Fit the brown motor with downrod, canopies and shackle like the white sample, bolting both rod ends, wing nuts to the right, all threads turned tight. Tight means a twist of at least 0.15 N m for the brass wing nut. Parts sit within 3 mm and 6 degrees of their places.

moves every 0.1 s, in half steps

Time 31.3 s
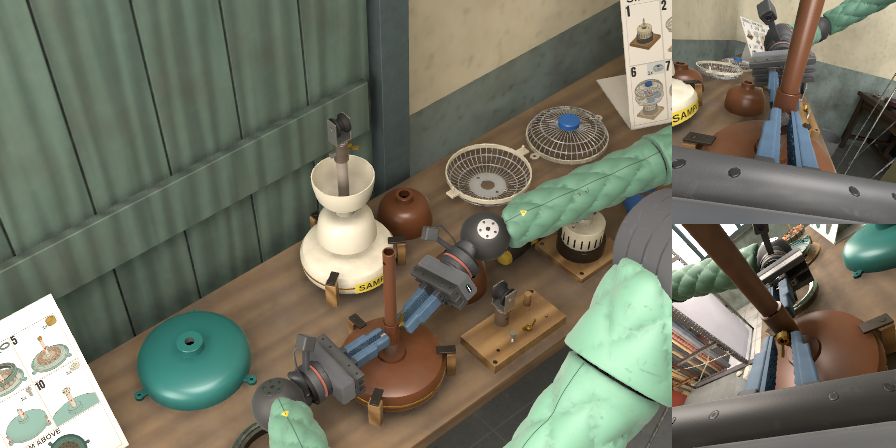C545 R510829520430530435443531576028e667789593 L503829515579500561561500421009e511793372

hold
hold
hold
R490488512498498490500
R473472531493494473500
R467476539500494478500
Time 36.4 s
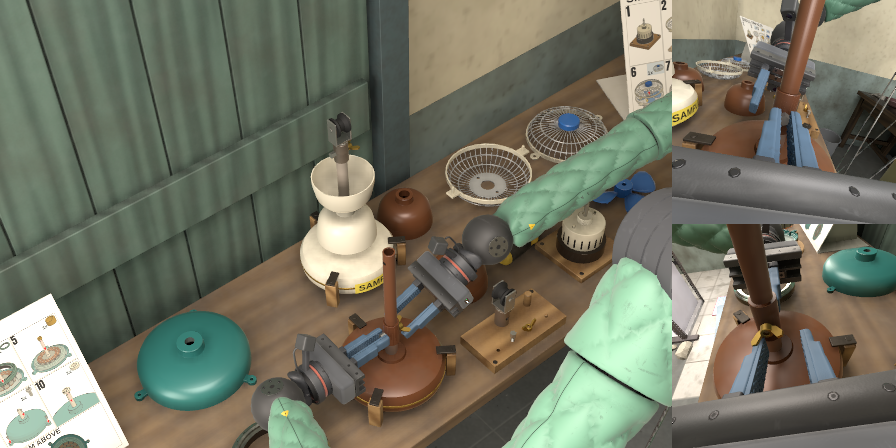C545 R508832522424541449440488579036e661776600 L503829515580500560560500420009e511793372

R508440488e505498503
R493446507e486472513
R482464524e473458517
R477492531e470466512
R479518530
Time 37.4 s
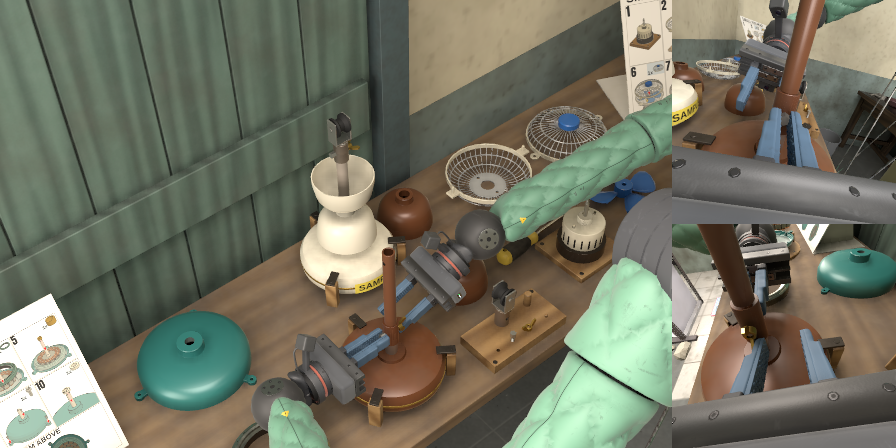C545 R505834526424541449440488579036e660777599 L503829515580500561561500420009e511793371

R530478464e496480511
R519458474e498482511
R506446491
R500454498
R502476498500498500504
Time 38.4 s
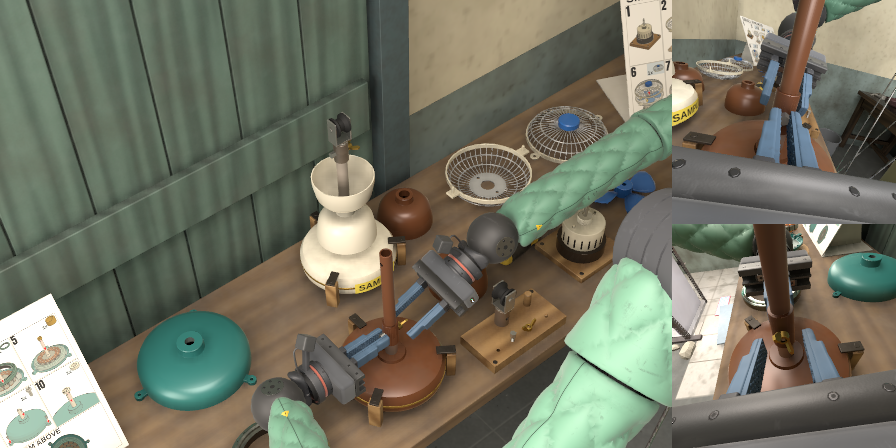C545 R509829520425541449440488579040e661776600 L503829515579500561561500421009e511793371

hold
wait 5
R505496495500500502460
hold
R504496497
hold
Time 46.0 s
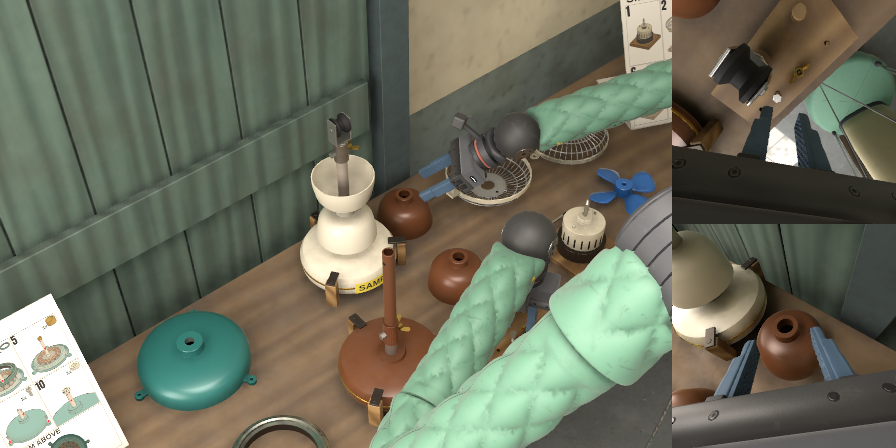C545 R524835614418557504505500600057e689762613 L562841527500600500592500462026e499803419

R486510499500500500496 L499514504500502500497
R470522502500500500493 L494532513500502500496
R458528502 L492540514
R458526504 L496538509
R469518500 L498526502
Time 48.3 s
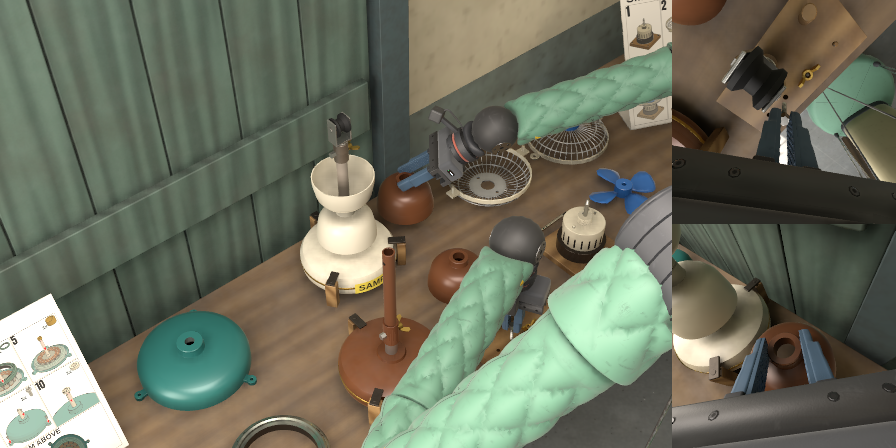C545 R514828614418557505506500600034e679760614 L558841527506600504590496457009e496800417

R506386466500496500500 L460436438520524468500
R508406448498496500500e507458517 L457450435522526465500
R509420441498496500500 L459458436522526465500e441364393
R510424443498496500500 L461458442520524468500e446356410
R512432443498496500500 L463460444519524470500
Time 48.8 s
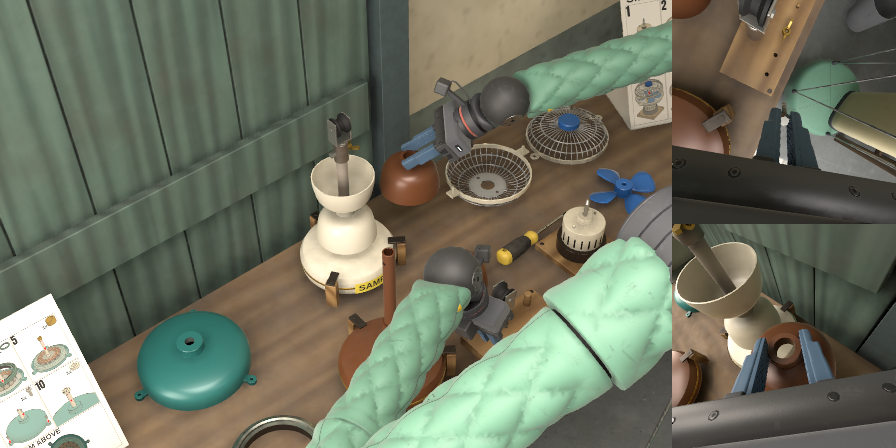C545 R516805601418558502502501600034e684750618 L547829510537591518574482435009e479765388

R512434443496496501500 L461458446519522470500
R510436445498496500500 L460460451519520470500
R510434445498496500500e489474508 L459460455519516472500
R510438445498496500500e487472508 L459460457519516474500
R509442449498496500500e485474507 L459462465520512476500
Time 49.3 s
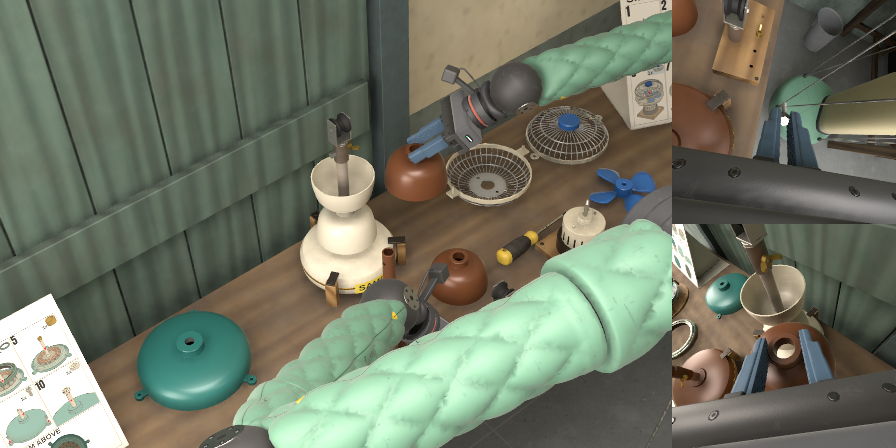C545 R518789587419558498499503600034e685745620 L536819498561575524557479421009e467719381

R509442451498496500500 L456460472520510476500
R510444453e489486504 L453462478520506478500e490406520
R509446451498496500500e482482503 L454462480520506478500
R507442440498494498500e474474505 L444456484522502477500
R502432426498494498500e469468506 L430448485526500475500
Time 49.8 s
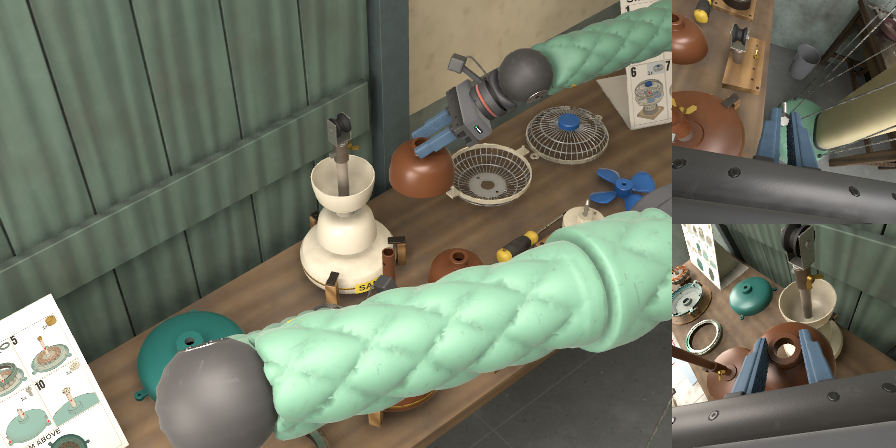C545 R520774573419558494495504600034e683740621 L521809493575556534550484415009e464690386

R496428413496492501500e456470502 L415442492529496472500
R487434399494488499500e443474499 L404440500531492470500
R478442382492484500500e426476494 L394436508534488467500
R466456372490480500500e410484486 L388434511536486467500
R457470372490478500500e403492480 L390434513534486467500
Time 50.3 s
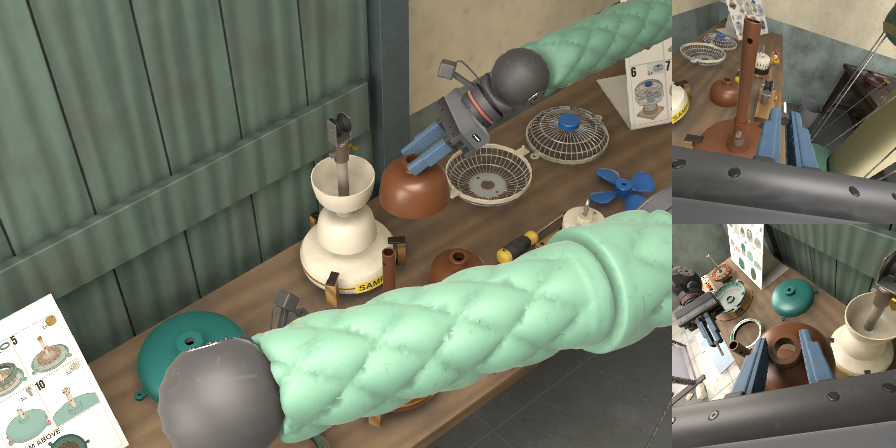C545 R513760544421558479482511598034e668733620 L493794494582522553555495417009e467686382

R452478373489478498500e397498473 L397434517533486467500
R455490378489480498500e400502468 L418442520529488472500
R462516397490482500500e418516467 L469466518517492484500
R476542425492488501500e441534468 L509486517
R491564463496494501500 L520494510
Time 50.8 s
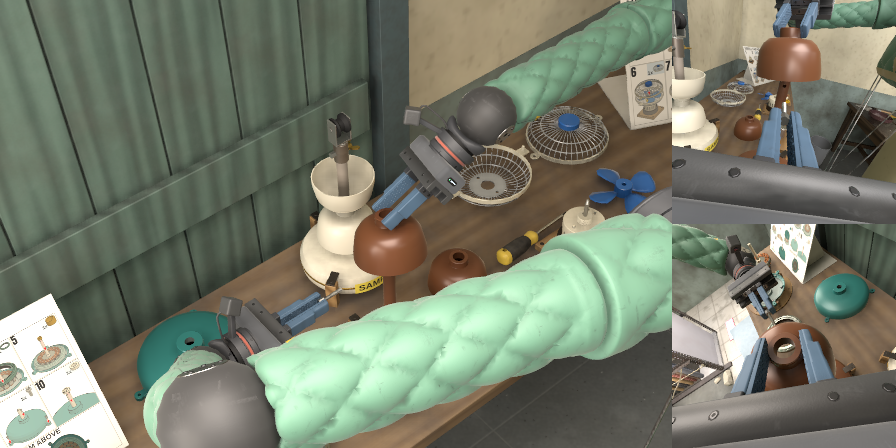C545 R503765518426557463468519593034e647736613 L480785498579500561561500421009e466692381

R502572489
R506556499 L506494501
R504534499 L504496499
hold
R502502498
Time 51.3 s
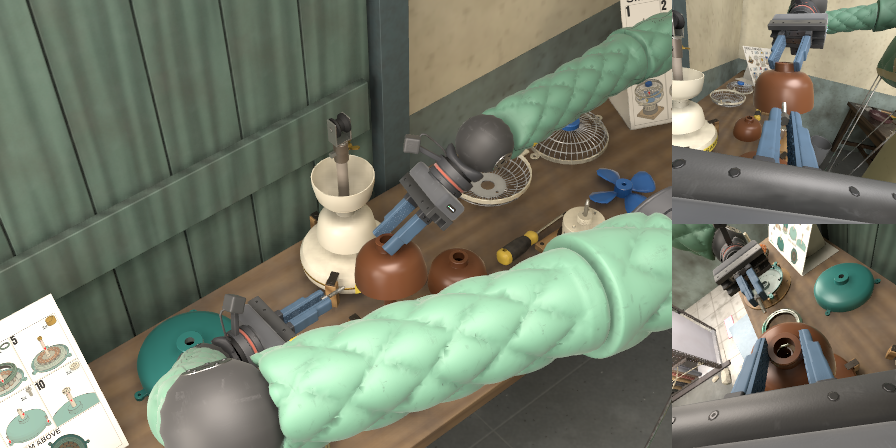C545 R503776518426557463468519593034e647746610 L481785498579500561561500421009e466692381

hold
hold
hold
hold
R504496501 L504496499
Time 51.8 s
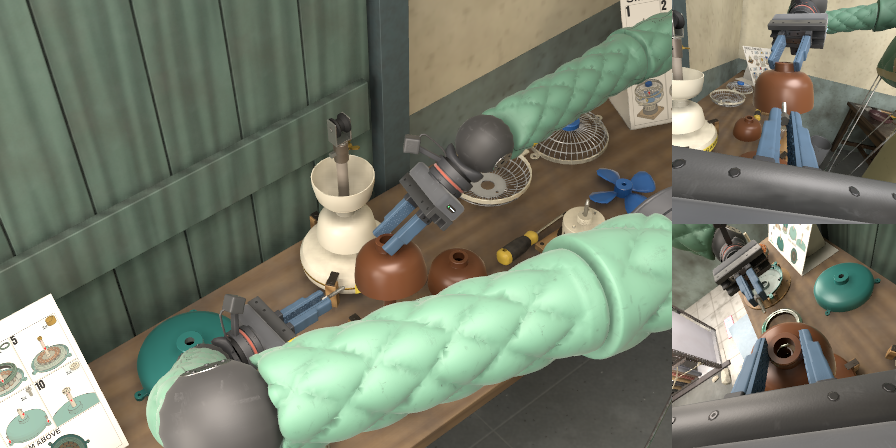C545 R503776518426557463468519593034e647746610 L481785498579500561561500421009e466692381

Re492486501 L504496499
hold
hold
hold
hold
R503498495
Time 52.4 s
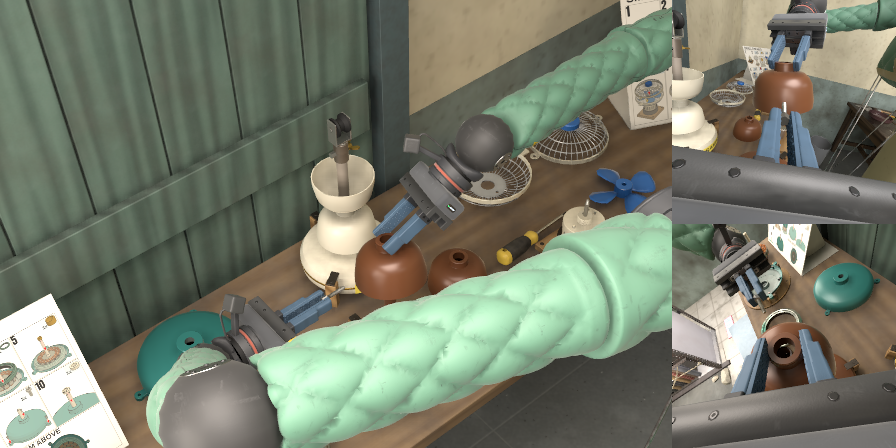C545 R503776518426557463468519593034e647744611 L481785498579500561561500421009e466692381

R503502493
R504504489500500502500
R506504489
R506504491
R505504495507500503500
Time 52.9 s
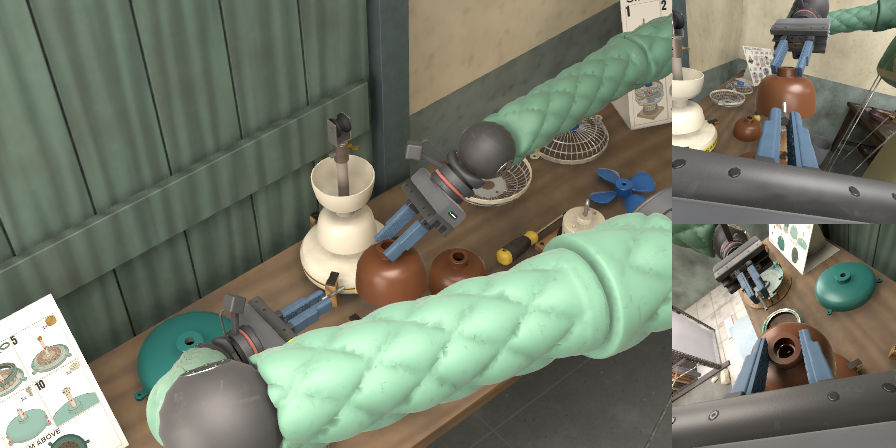C545 R503778516426556463468518593034e647747610 L481785498579500561561500421009e466692381

R504506497511500504500
R502504500513500506500
R502504502515500505500
R502506500517500505500
R504506497515500505500
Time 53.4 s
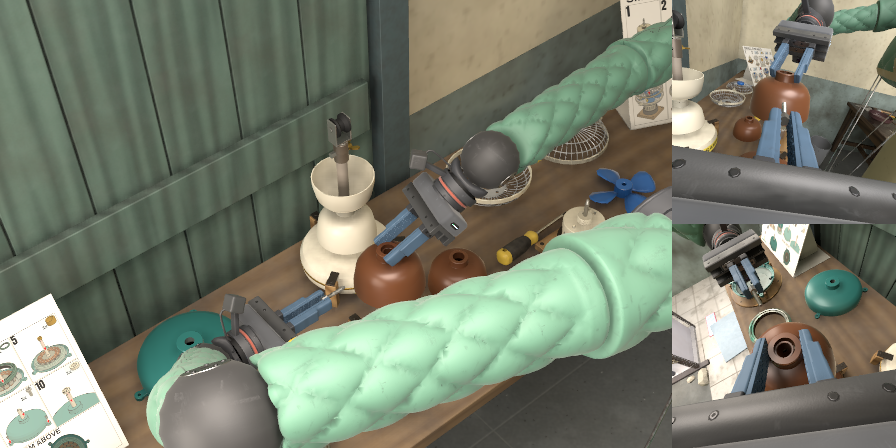C545 R503780516423557471467504594034e646749609 L481785498579500561561500421009e466692381

hold
hold
R504500499
R504524499e493508493
R504554499502500500500e496524489
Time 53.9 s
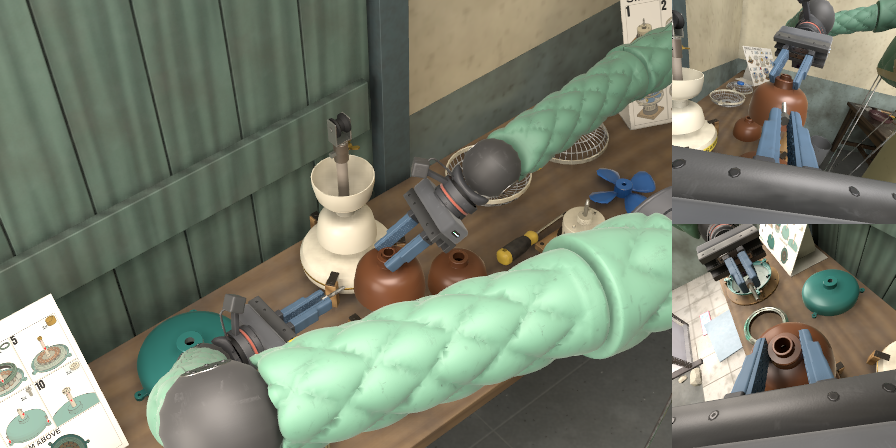C545 R503784516423557472467502594034e646751608 L481785498579500561561500421009e466692381

R504578497e501544482
R502594498e501556475
R502600500502500502500e505560473
R504600499e505558473
R504592499e503550473
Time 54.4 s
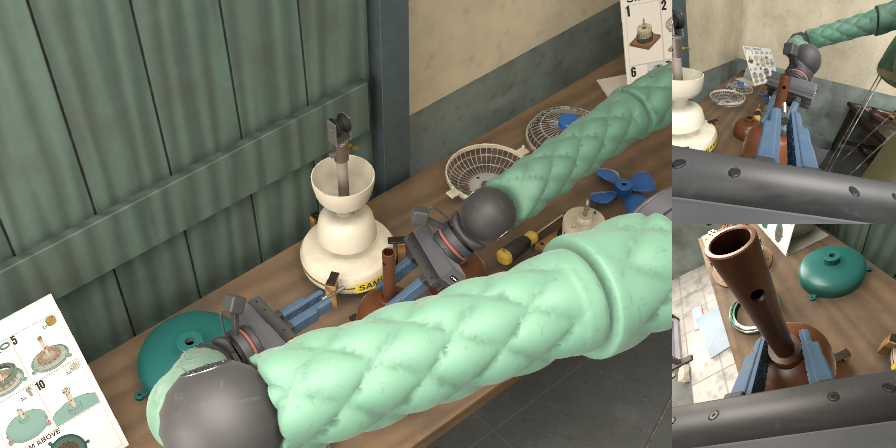C545 R503810516423557473467500594034e650765602 L481785498579500561561500421009e466692381

R504582499e501542475
R504552499
R504524497
hold
R504500499502500500518
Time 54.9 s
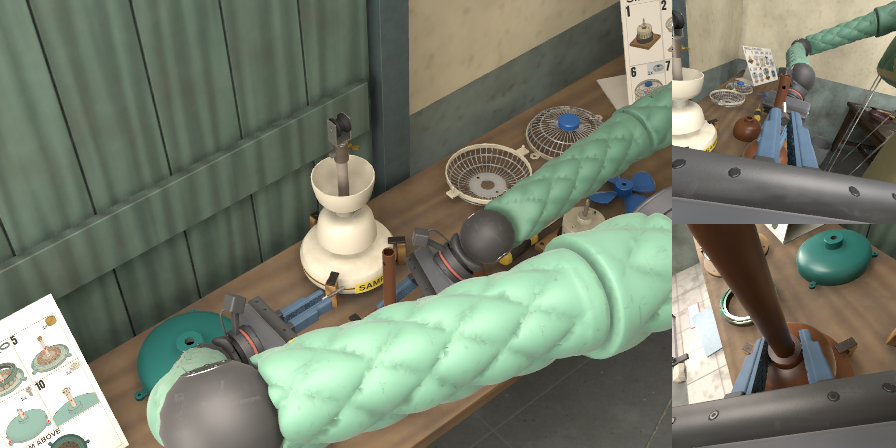C545 R503820516422557473467500594034e651772599 L481784498579500561561500421009e466692381

hold
hold
hold
L504496499
R504498497
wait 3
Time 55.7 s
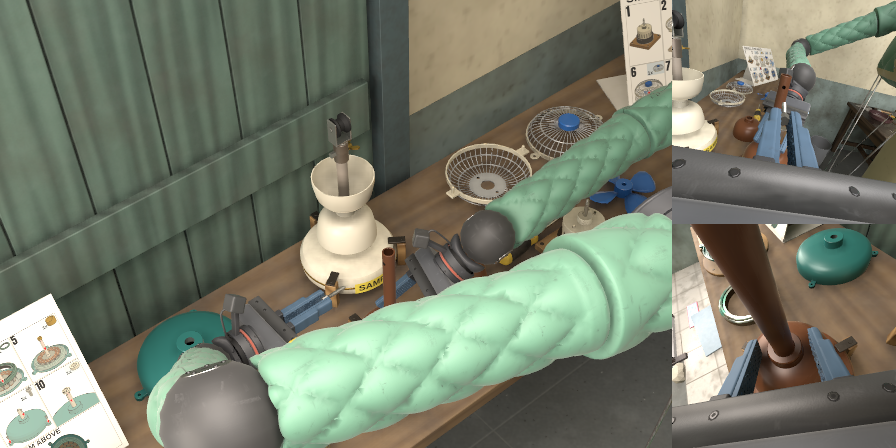C545 R503820516423557473467500594052e652772599 L481785498579500561561500421009e466692381

R519486505
R539476513500500500503
R566482528500506500500e557500522
R588500544500512500503e587518516
R592520558500516500500e601532507
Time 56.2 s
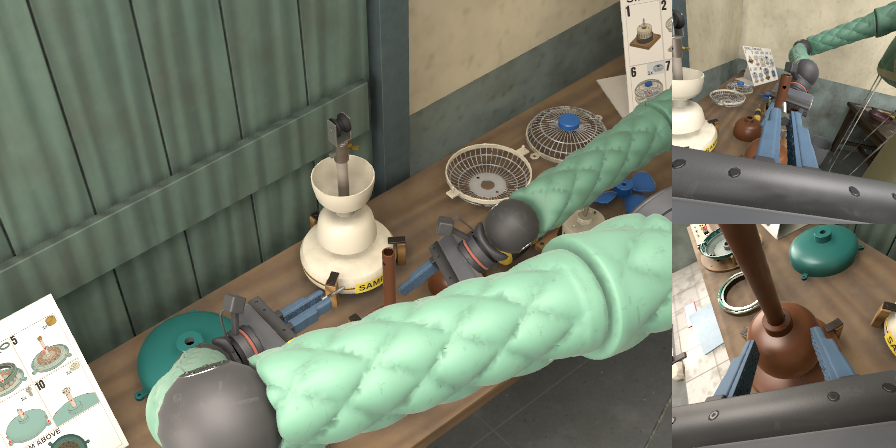C545 R515818522422558477471500596058e665774603 L481785498579500561561500421009e466692381

R586532569500518500500e602532503
R577538583500518500500e598524502
R565534594500518502500
R557532599500518500500e595532484
R557534599500518500500e590532479
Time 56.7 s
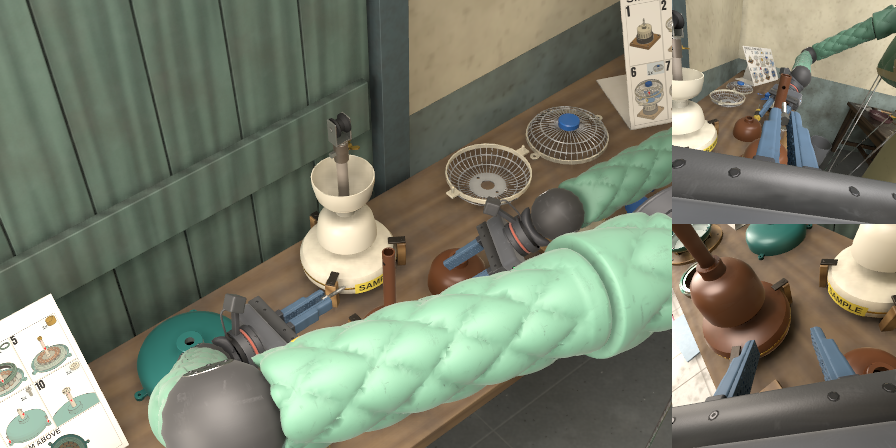C545 R534827545419558489487500599058e693782602 L481785498579500561561500421009e466693381

R560534603500518500500e590536471
R560532601500516500500e581524477
R552528584500514500500e563518480
R539518566500512502500e544522475
R523512536e525522479
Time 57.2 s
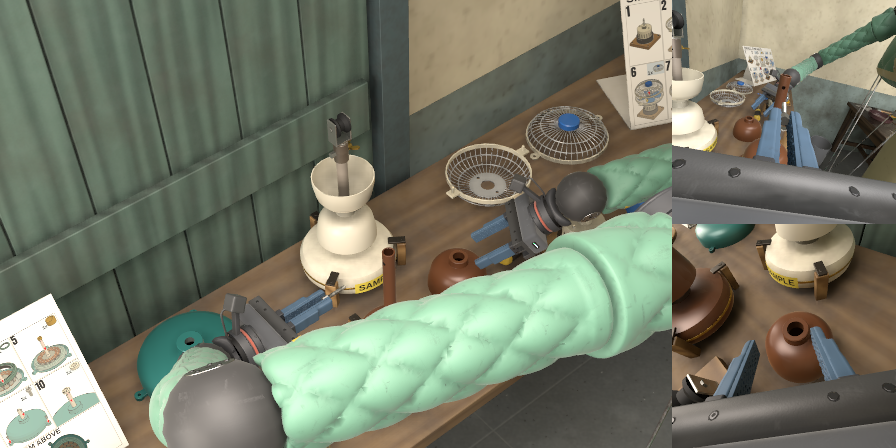C545 R547835568418558500500500600058e715788596 L481784498579500561561500421009e466693381

hold
hold
hold
hold
hold
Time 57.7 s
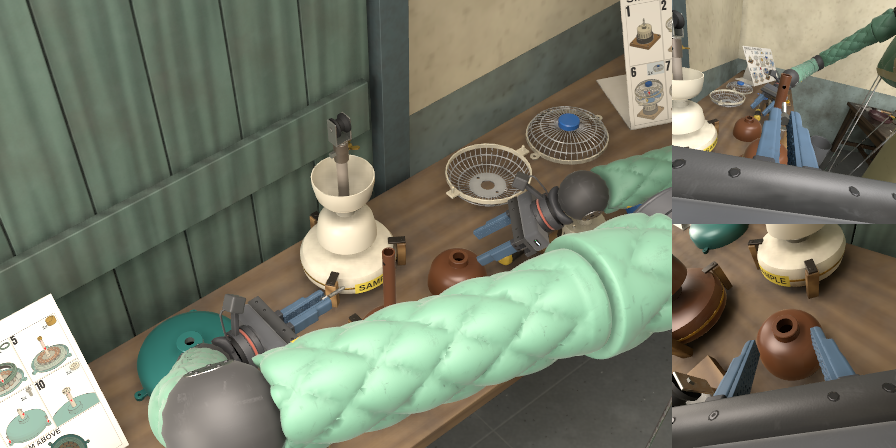C545 R548836570418557501501500600058e716790594 L481785498579500561561500421009e466693381

hold
R502498498
hold
hold
hold
R484508501500500500496
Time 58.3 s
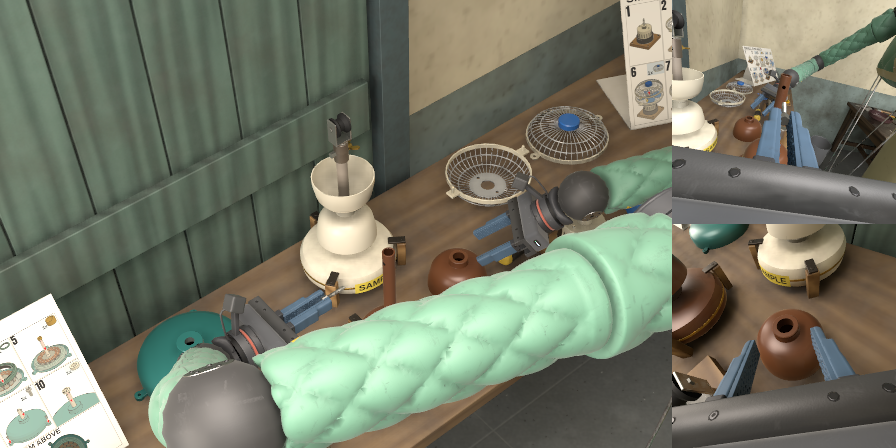C545 R548836570418557501501500600058e716790594 L481785498579500561561500421009e466693381

R468520502500502500492
R457528500
R459526500
R470518502
R486508501502500500500
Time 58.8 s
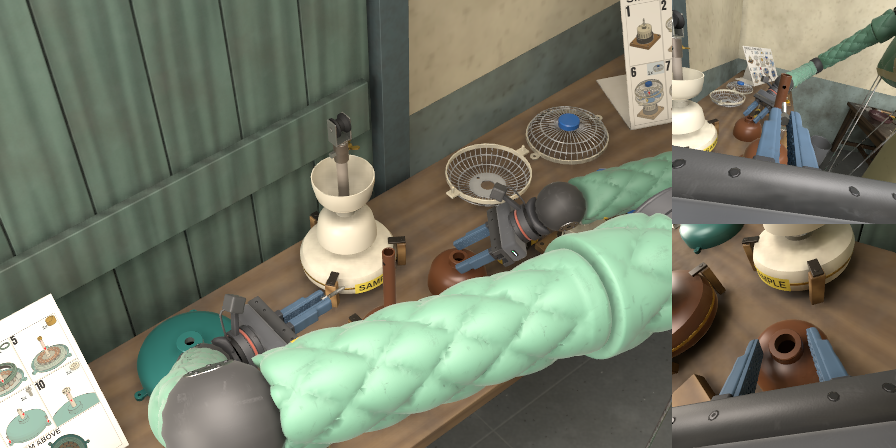C545 R538842570418558501502500600050e707794592 L481785498579500561561500421009e466693381

R496502499
hold
hold
R502498500500500500460
R502498500500500500460
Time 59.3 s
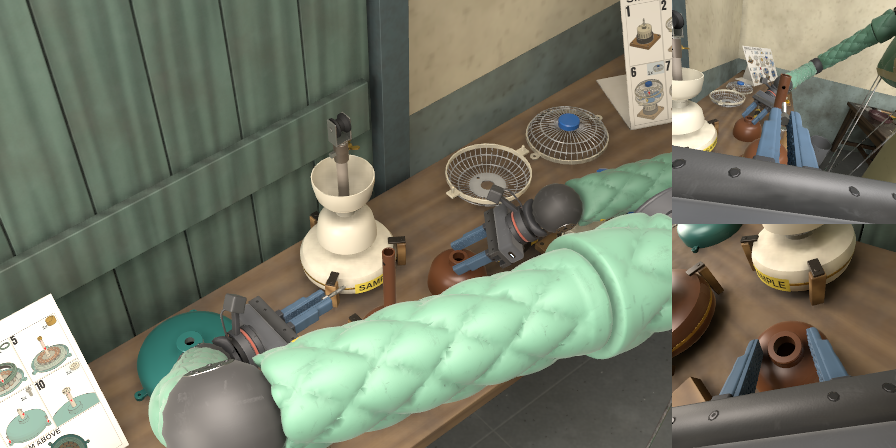C545 R537843570418558502502500600042e706795591 L481784498579500561561500421009e466693381

R502498500500500500460
R504500499500500500490
R504500499500500500490e487492507
R504500499500500500490
hold
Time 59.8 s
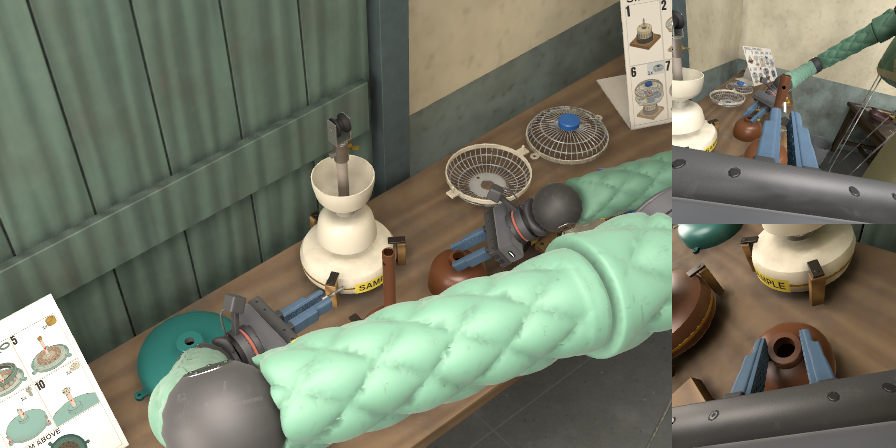C545 R537843570418557501502500600035e705794592 L481785498579500561561500421009e466693381

hold
R502500498
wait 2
R502470498
R502438498498500500500
R502402498481506506500e498474523
R501384494460512514500e507480517
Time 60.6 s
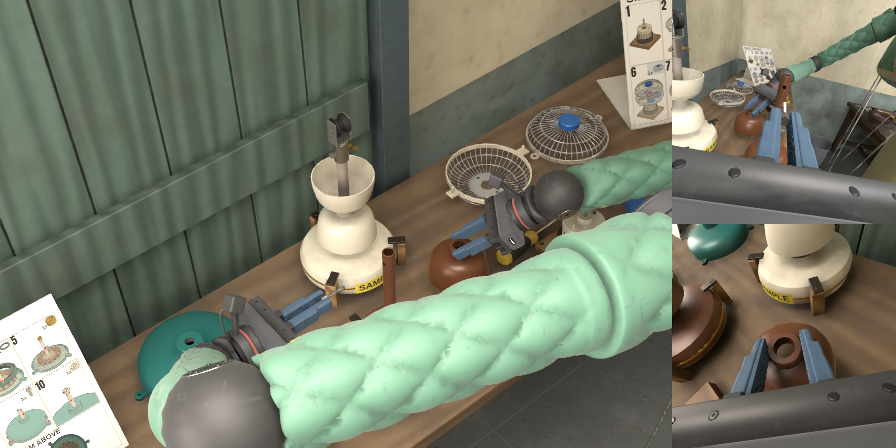C545 R537832570418557500504505600035e706791595 L481785498579500561561500421009e466693381

R499372492438518518500e510490508
R495380485426518516500e505496503
R486412468423508502500e477476521
R477440452423496490500e453452541
R473460444425488482500e440458536
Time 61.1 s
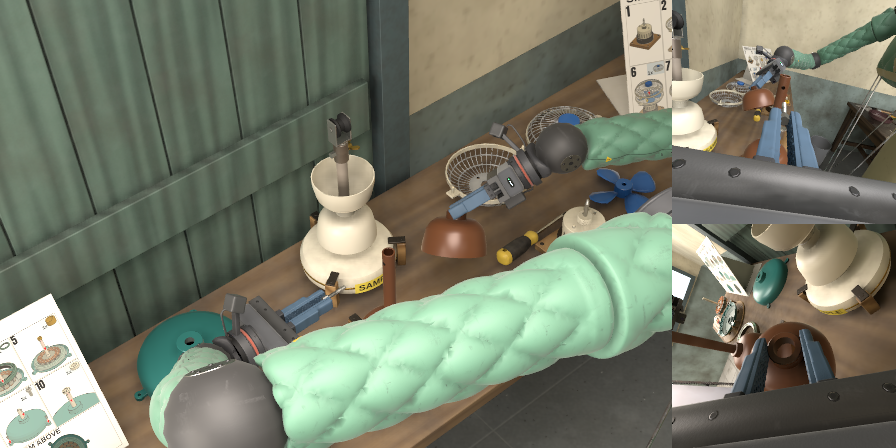C545 R534806563414546475512564576035e705786599 L481784498579500561561500421009e466693381

R475466446431486478500e442500503
R477462441430484477500e438524483
R478458435424482476500
R475452433418482475500
R474452436416482475500
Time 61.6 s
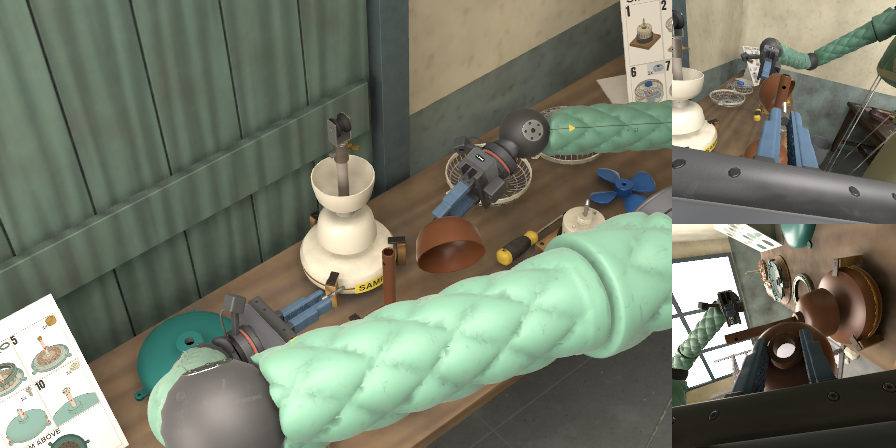C545 R527797548430533437524594523035e691790596 L481785498579500561561500421009e466692381

R471450434414482476500
R472448438418482475500
R470446440416482473500
R471446444418484475500
R471446444416484475500
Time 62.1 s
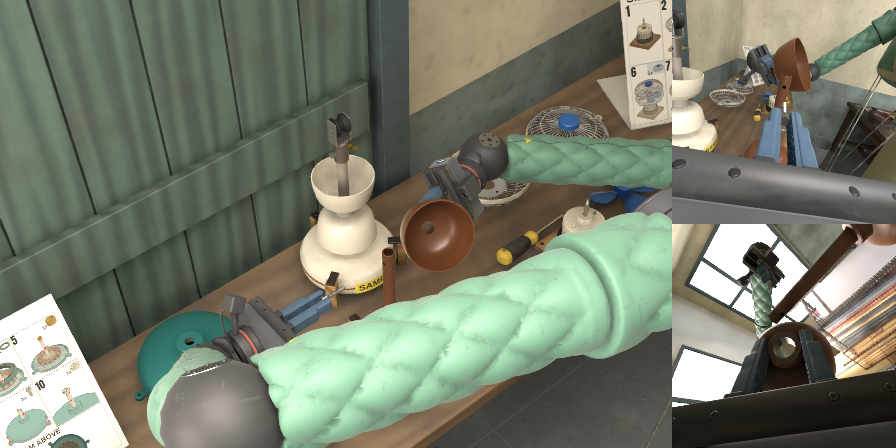C545 R518784532446490416548578460035e674804579 L481785498579500561561500421009e466692381

R472446448416484475500e439560404
R470448449418482475500e440558397
R464452448420482476500
R462466450435486480500
R463492454463494489500
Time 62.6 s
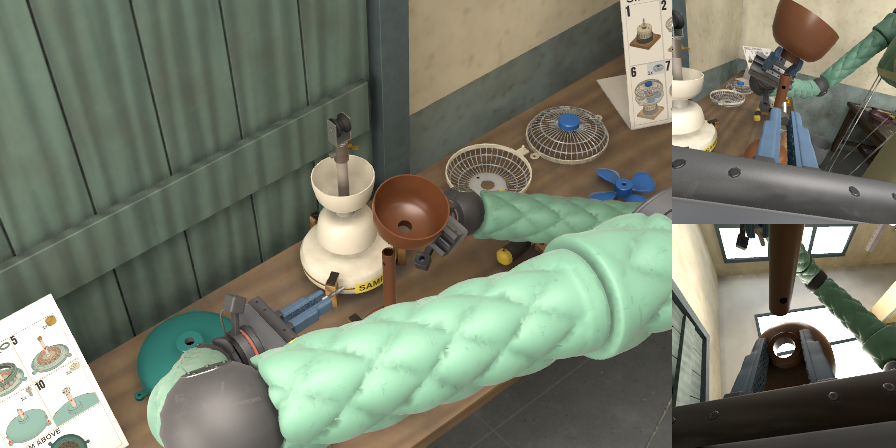C545 R509772519450447431569524432035e662818555 L481785498579500561561500421009e466692381

R469512465
R484520483498500500500
R497518494
hold
R504498497502500500500
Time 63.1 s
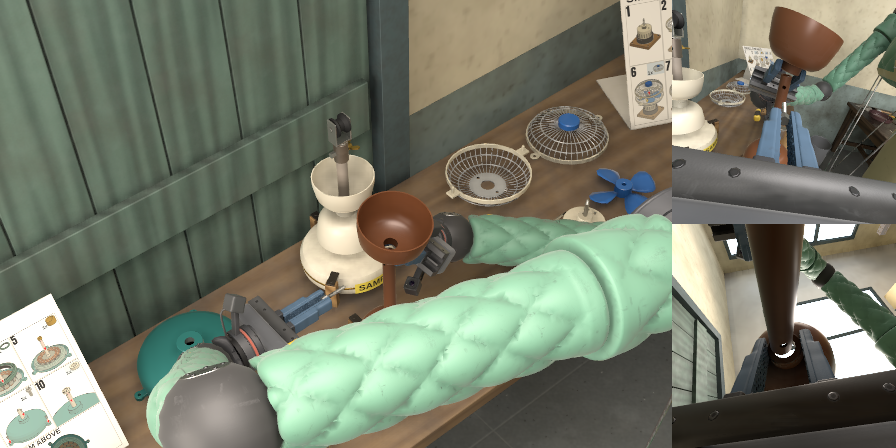C545 R504777515450444434570518431035e658820549 L481785499579500561561500421009e466692381

hold
hold
R502498500
R502502502
R503506504
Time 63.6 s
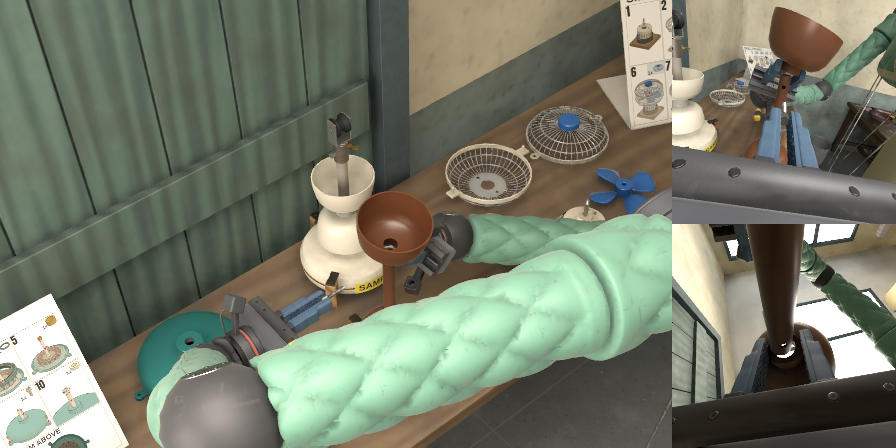C545 R504777515450444434570519431035e658820549 L481785498579500561561500421009e466692381

R501506504
R497506505
R498504502498500498500
R502506500493500495500
R506506497490500492500
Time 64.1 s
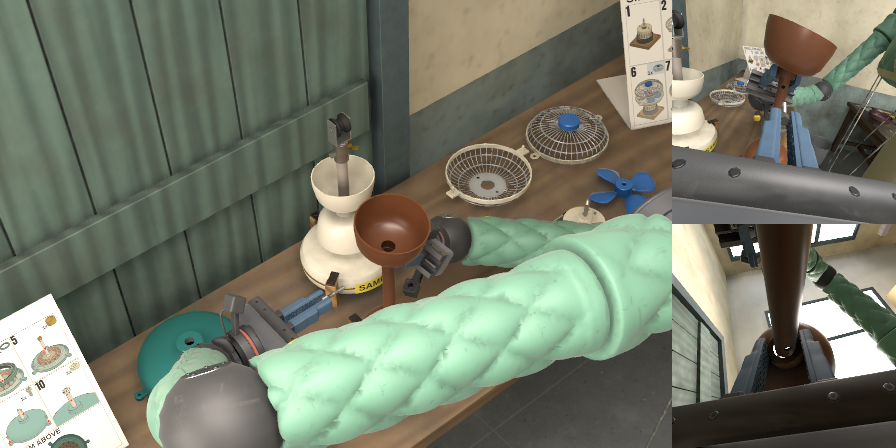C545 R504779516449444435570516431035e658820548 L481785498579500561561500421009e466692381

R506506497488500490500
R504504499488500488500
R504504499490500488500
R502504500492500491500
hold
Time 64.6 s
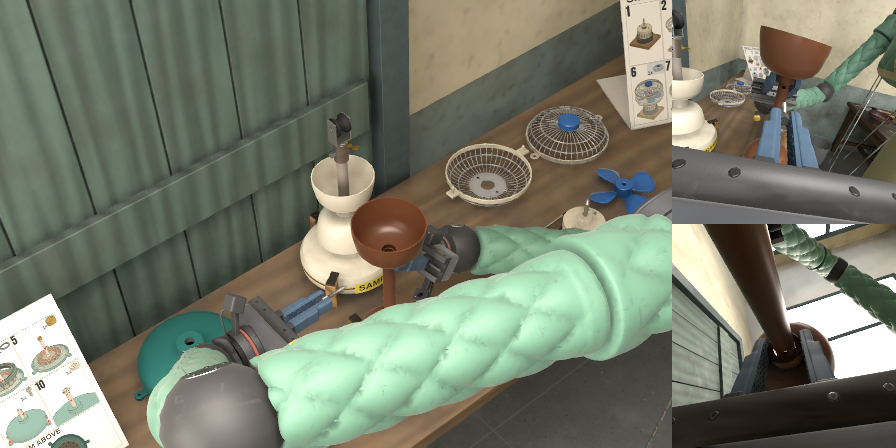C545 R504782516443443441571502430035e662822547 L481785498579500561561500421009e466693381

hold
R504496497
hold
hold
R504496499500500500510
R504496499500500500507
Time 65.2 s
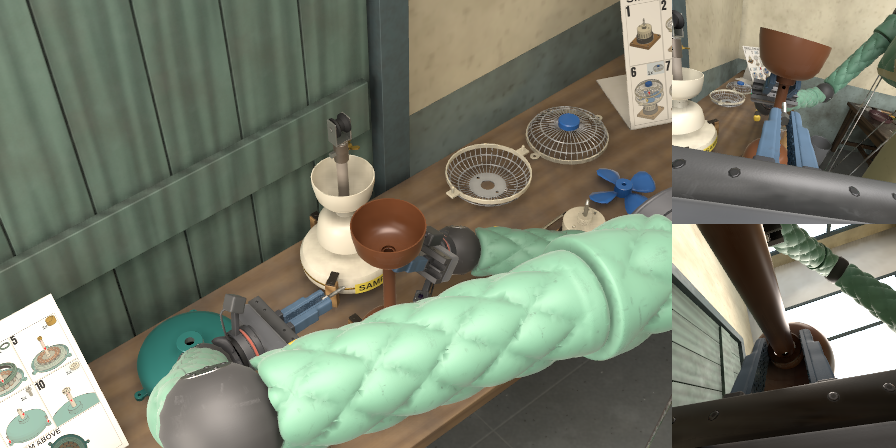C545 R504782515443443441571502430035e662822546 L481785498579500561561500421009e466692381

hold
hold
R502500500
R502508500509502492500
R504518499517502481500
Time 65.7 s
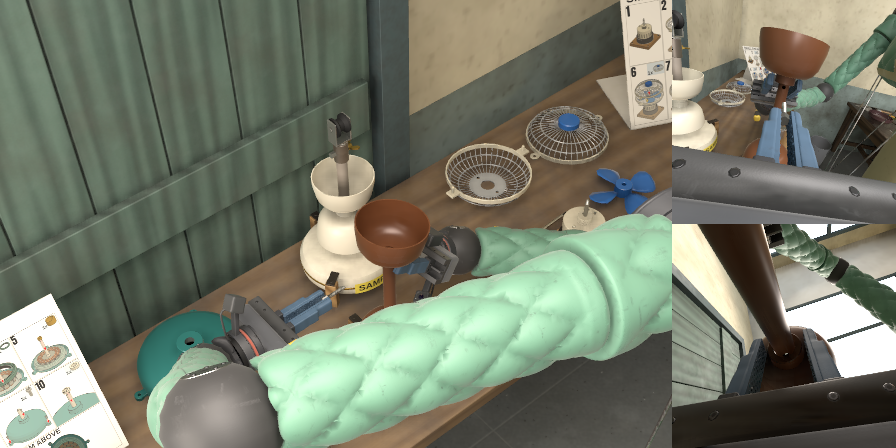C545 R504783515442445440571502429042e662821548 L481785498579500561561500421009e466693381

R507528503523500473500
R507536503529500468500
R507542503532500465500
R507546503531500468500e501424604
R507560503526500475500
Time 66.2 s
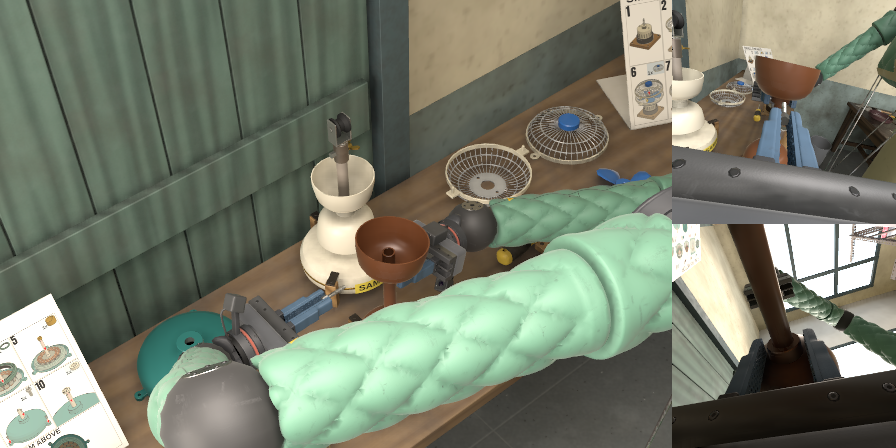C545 R505793516431480431571500429042e668806574 L481784499579500561561500421009e466693381

R506574499517500483500
R504580499512500488500
R504578499509500492500
R504562499505500495500
R504544497
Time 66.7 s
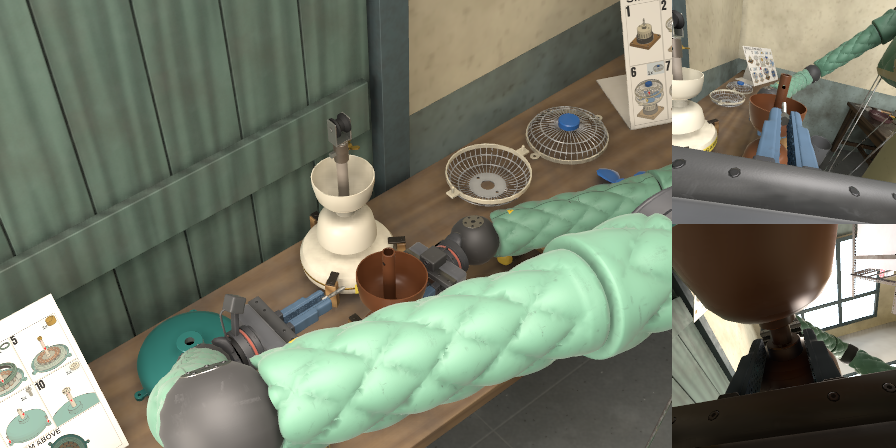C545 R505813517429494430571500429042e668804577 L481785498579500561561500421009e466692381

R504526499
R504514497
R502506500
hold
hold
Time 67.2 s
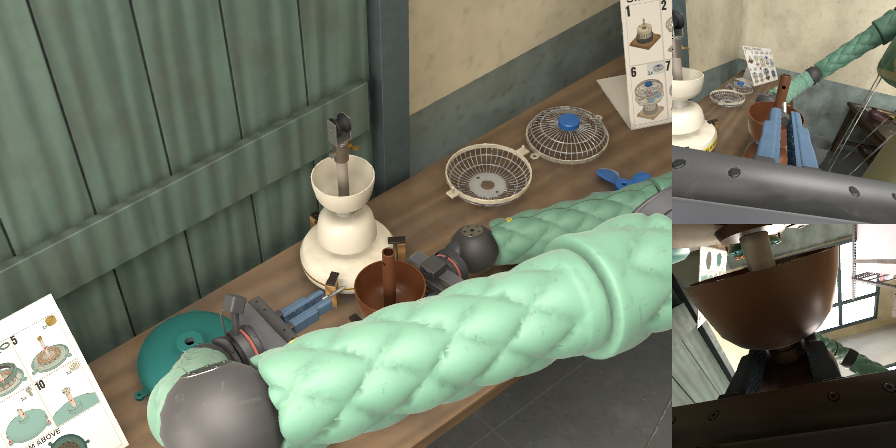C545 R505818517429495430571500429042e668806575 L481785498579500561561500421009e466692381

hold
hold
R516496511505500495503
R531496527512500490504
R550488548528498489500e519420590
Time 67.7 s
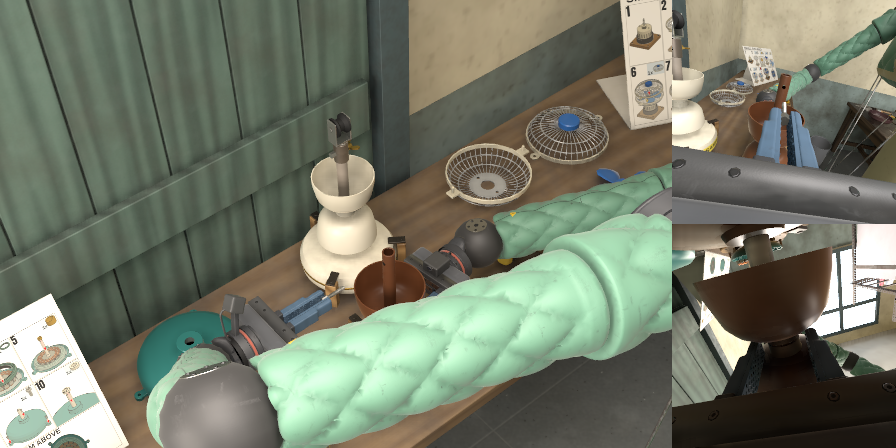C545 R508818519429500430570500429046e671801581 L481785498579500561561500421009e466692381

R561480556543494490500e524400603
R570466560561488501500e526382607
R573456551572478515500e527386591
R576450536575468529500e529410566
R578456516570458538500
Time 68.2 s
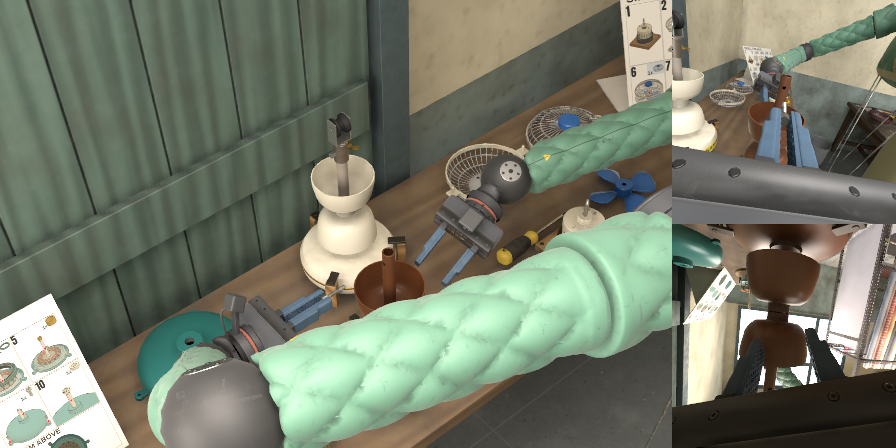C545 R525809533437533430577540449046e680774606 L481784498579500561561500421009e466692381

R581458507567452542500
R580458505565450543500
R579464508565450543500
R575474510565452543500
R569492511567456542500
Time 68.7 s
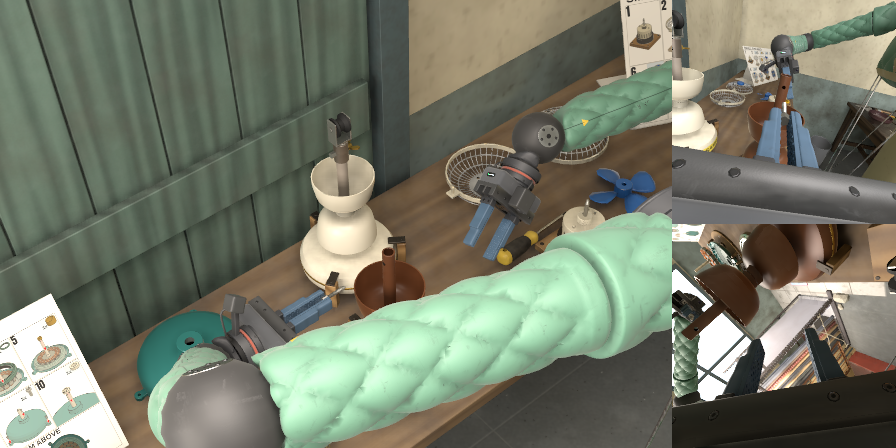C545 R545801535450553432559578518046e692760615 L481785498579500561561500421009e466692381

R565512512569460544500
R559540511571464544500
R551562511572466545500
R543580510572470545500e535514493
R537592511567476544500e541540480
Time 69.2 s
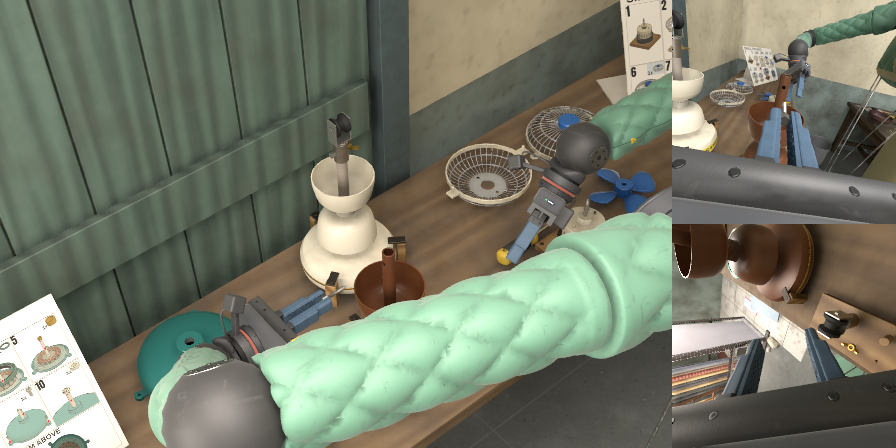C545 R559813539443569455513561578046e703755617 L481784498579500561561500421009e466692381

R533602512567480544500e552572462
R531604512565482545500e561594446
R526594509561484541500e561596437
R524584508551486535500e557588434
R517560505540490527500e543568445
